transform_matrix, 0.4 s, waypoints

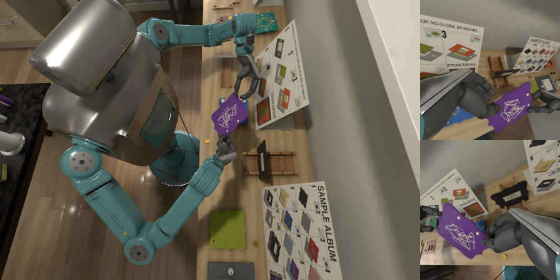R 403 5 1058, -45 83 -33, 74 13 -67, 0, tips 16 41 123, 21 52 125, 6 52 125. L 418 171 1103, -20 -87 -45, -76 -15 63, 22, tips 16 -28 124, 22 -65 125, 4 -65 125. Base. Camera 472 -216 1718, -16 28 -95, 94 32 -6
right matrix: 0.508 0.735 -0.448 0.403 0.544 0.129 0.829 0.005 0.668 -0.665 -0.334 1.058; gripper: 0.000; thumb: 0.016 0.041 0.123; index: 0.021 0.052 0.125; middle: 0.006 0.052 0.125
left matrix: 0.618 -0.760 -0.200 0.418 -0.466 -0.150 -0.872 0.171 0.633 0.633 -0.447 1.103; gripper: 0.022; thumb: 0.016 -0.028 0.124; index: 0.022 -0.065 0.125; middle: 0.004 -0.065 0.125
base: 0.000 0.000 0.000

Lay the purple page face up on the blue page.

right matrix: 0.597 0.678 -0.429 0.397 0.524 0.075 0.848 0.023 0.607 -0.731 -0.311 1.045; thumb: 0.020 0.074 0.105; index: 0.019 0.029 0.113; middle: 0.005 0.040 0.118
left matrix: 0.345 -0.902 -0.261 0.416 -0.676 -0.046 -0.736 0.235 0.651 0.430 -0.625 1.080
